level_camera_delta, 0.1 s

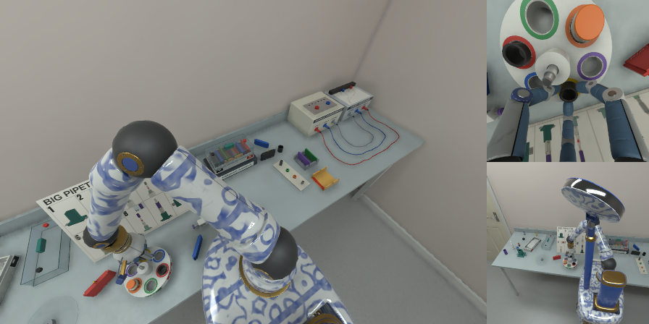R -362 733 157, -1 100 1, -94 -1 34, 29, tips 0 -22 146, 20 11 146, -20 12 146. Base. Camera 1597, 0 78 62, 100 0 0

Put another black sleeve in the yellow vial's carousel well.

R500500500500500500511t500493500i505503500m495503500 B500500500
